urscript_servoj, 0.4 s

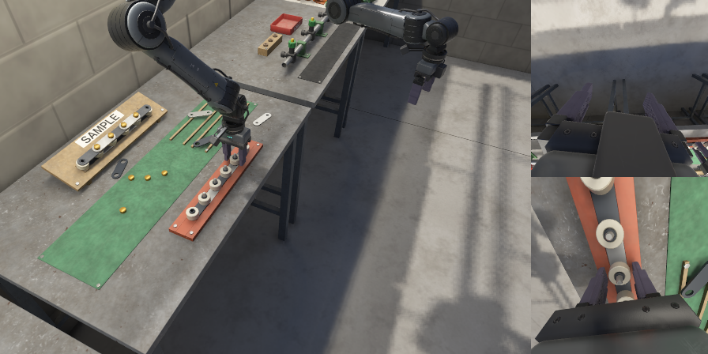R joints 25 65 -95 108 -26 -38 4, 168 -328 885, 0 0 -100, -96 -26 0, 45. L joints 17 -2 -7 84 0 -101 7, 526 185 1041, 0 0 -100, 0 -100 0, 94. Torso joints 686. Base. Camera 831 -975 1726, -45 54 -71, 76 65 2
servoj([0.4382, 1.1394, -1.6626, 1.8788, -0.4578, -0.6719, 0.0720]) # right
rq_move(134) # right
servoj([0.2941, -0.0363, -0.1195, 1.4614, 0.0006, -1.7576, 0.1243]) # left
rq_move(0) # left
set_torso([0.686])
set_base([0.000, 0.000, 0.0000])

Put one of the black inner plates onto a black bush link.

servoj([0.4469, 1.1922, -1.6490, 1.9618, -0.4947, -0.6950, 0.1013]) # right
rq_move(150) # right
set_base([0.000, 0.000, 0.0002])
